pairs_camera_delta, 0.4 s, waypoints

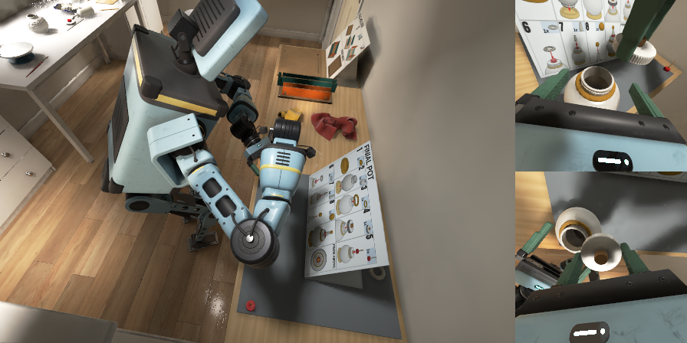R 71 14 825, -4 59 81, 15 80 -57, 68. L 63 -6 908, 60 79 -10, -75 51 -42, 110. Base. Camera 853, 5 -59 -81

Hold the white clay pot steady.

R: position x=+7 y=-34 z=+52 rotation rx=+0.5 ry=-6.7 rz=-9.1 grip=-11 | L: position x=-3 y=+2 z=+4 rotation rx=-0.6 ry=+0.4 rz=+0.0 | base forward=+0 left=+0 turn_left=+0.0
